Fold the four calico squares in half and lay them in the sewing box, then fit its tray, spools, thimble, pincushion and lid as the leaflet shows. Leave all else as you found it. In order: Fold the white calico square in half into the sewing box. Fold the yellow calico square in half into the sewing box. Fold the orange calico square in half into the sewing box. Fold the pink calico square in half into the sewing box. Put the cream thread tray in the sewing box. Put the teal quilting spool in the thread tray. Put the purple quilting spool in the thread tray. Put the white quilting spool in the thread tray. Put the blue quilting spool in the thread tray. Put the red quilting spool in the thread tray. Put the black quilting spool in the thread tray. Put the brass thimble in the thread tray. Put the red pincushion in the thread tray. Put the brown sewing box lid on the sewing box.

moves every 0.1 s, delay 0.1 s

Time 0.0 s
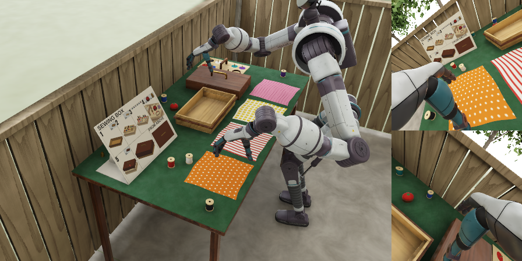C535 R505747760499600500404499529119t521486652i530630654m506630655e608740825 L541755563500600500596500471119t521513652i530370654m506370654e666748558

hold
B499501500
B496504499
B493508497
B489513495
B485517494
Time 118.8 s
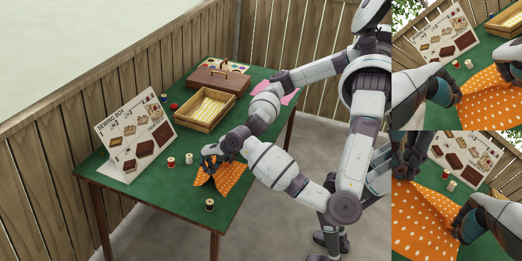C535 R536784589500600499411500545000t521541652i529560653m506557652e613731682 L517767552501600500590499456000t520449653i531438654m506439654e627743472

Ri501487495
Rt503520494
hold
hold
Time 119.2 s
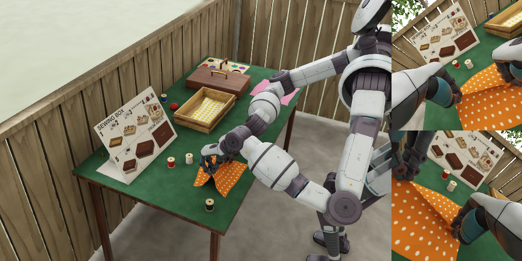C535 R536783589500600499411500545000t521541652i531559654m506557653e613731682 L517767552501600500590499456000t520449653i531438654m506439654e627743472

hold
R500501502 L499499500
R500497502t502520494 L499498500
R500490503 L500496501
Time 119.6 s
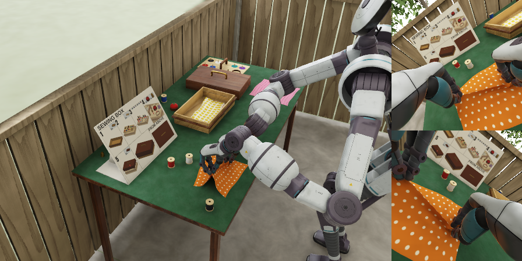C535 R537783590500600499411500545000t521541652i531559654m506557653e613731682 L517767552501600500590499456000t520449653i531438654m506439654e626743472

R500484504500500501500 L500494502500501501500
R501481505499500501500t502520494 L500492502
R502480506e497489510 L500491502
R501479507e493480512 L500491503
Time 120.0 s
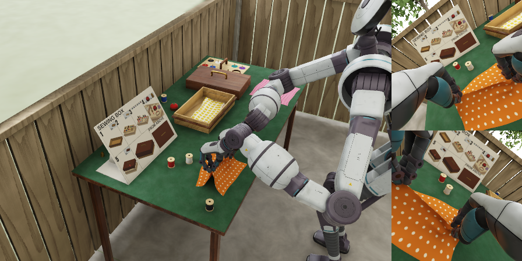C535 R537776592498600498411499545000t521542653i531560654m506557653e613730684 L517764552500600500589500455000t520449653i531438654m506439654e626742472

R500479508500500500500t502520493e491474513 L500491504501500500500
R500480509e493479512 L500491506
R500480510e496484511 L500490507
R500480511e496480513 L500490509501500499500
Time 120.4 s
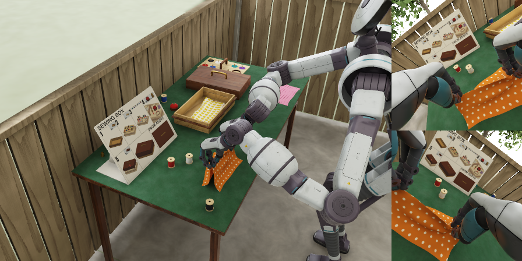C535 R537767595498600498411499545000t521542653i531560654m506557653e610721689 L517760555500600501589501455000t520449653i531438654m506439654e624741472

R500480512e494473515 L501490510
R500481512e496477514 L501490511501500499500
R500482513e499486513 L501490512
R499484512e501491511 L501491512501500500500
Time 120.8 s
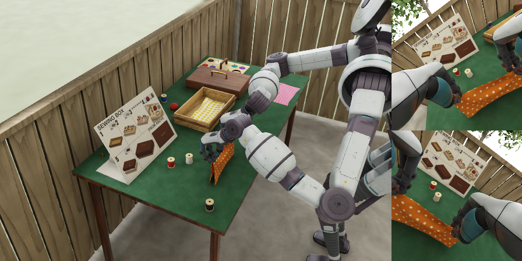C535 R537759600498600498411499545000t521542653i531560654m506557653e608711695 L517755559501600502589500455000t520449653i531438654m506439654e620740473

R499487510 L501493510
R500491507 L500494507
R500495505 L500497504
L500499502
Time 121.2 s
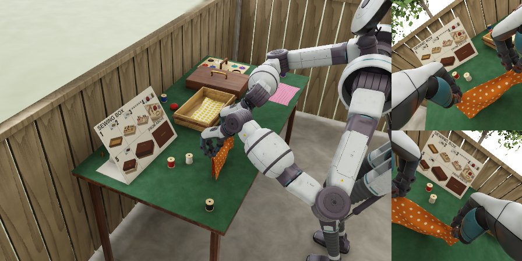C535 R537754604498600498411499545000t521542653i531560654m506557653e608708699 L518752563501600503589500455000t520449653i531438654m506439654e617739475

hold
hold
hold
hold
